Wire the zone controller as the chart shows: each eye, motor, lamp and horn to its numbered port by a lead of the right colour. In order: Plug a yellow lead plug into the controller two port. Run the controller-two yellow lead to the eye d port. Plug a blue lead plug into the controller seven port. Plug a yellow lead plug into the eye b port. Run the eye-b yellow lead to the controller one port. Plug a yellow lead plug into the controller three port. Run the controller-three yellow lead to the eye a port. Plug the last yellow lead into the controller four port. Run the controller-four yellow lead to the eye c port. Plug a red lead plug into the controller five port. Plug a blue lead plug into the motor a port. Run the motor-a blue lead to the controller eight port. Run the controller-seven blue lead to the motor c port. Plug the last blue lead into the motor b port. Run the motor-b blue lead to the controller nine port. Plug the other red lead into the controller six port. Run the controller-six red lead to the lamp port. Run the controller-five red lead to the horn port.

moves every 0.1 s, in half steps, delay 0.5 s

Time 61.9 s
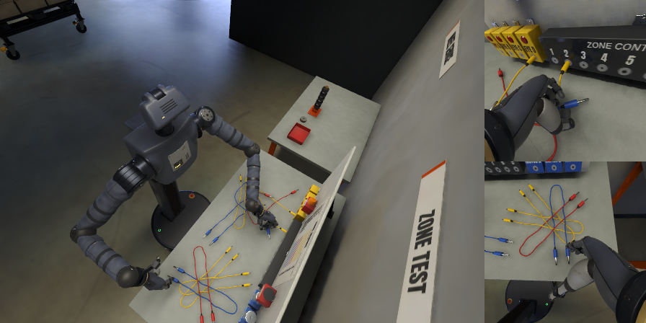C555 R439794294510577563556548433096t515488623i521606624m504606625r487607622l472604602e354760323 L570823354508591460402500481014t517474606i517432608m507457575r490460566l479461560e538754446

hold
hold
Lt500496500i500504500
Lt500495500i500505500
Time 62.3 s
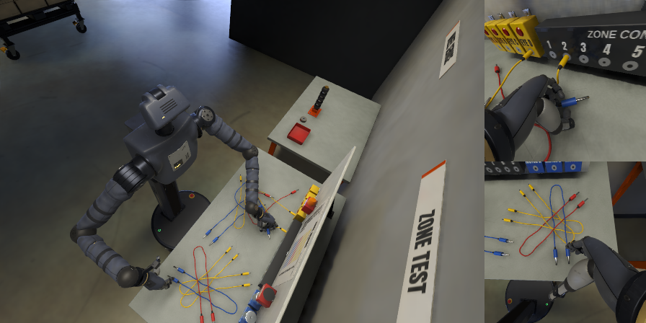C555 R439793294510577563556548433096t515488623i521606624m504606625r487607622l472604602e354760323 L571828354508592461402500479014t517474606i517433608m507457575r490460566l479461560e536757444

hold
Lt500497500i500505500
Li501505500
Lt500498500i501505500
Lt500500499i500502499
Lt501494497i501506496m500500497r500500498l500500498
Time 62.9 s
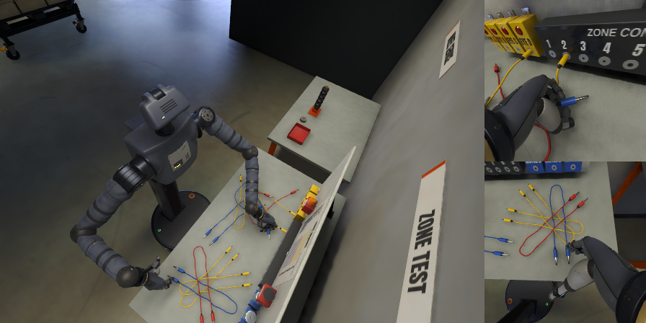C555 R439794294510577563556548433096t515488623i521606624m504606625r487607622l472604602e354760323 L571828354508592461402500479010t517471606i518436608m507457575r490460566l479461560e536757443

Lt501489495i502511494r500500497
Lt501488495i502512494m500500497l500500497
Li502511495m500500497r500500497
Lt501489495m500500497r500500497l501499498
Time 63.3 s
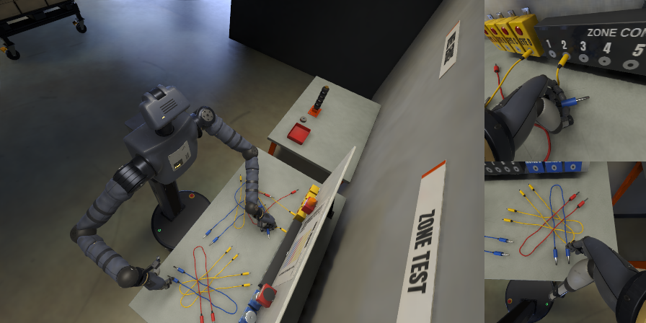C555 R439794294510577563556548433096t515488623i521606624m504606625r487607622l472604602e354760323 L571828354508592461402500479005t517469607i518440608m507457575r490460566l479461560e536757443

Li502511494m500500497r500500497l501499498
Lt501488494i502512494m500500497r500500497l501499498
Lm500500497l500500498
L500500500m500500497r500499497l500500498
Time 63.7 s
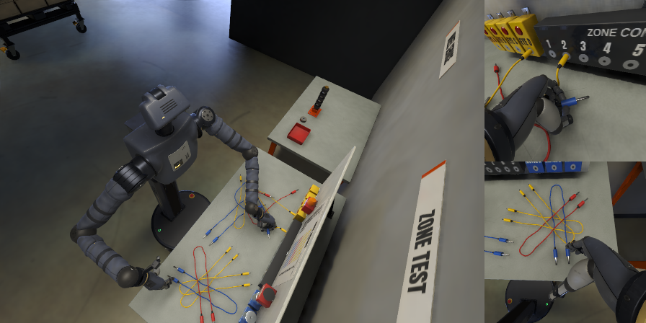C555 R439794294510577563556548433096t515488623i521606624m504606625r487607622l472604602e354760323 L571828354508592461402500479003t517467606i518442607m507456572r490460563l479460557e536757443

L500492500
L499484498m500500497l500500498e508488502
L494470492e512484499
L487456485498498501500m500499498r499499499l500499499e510484493
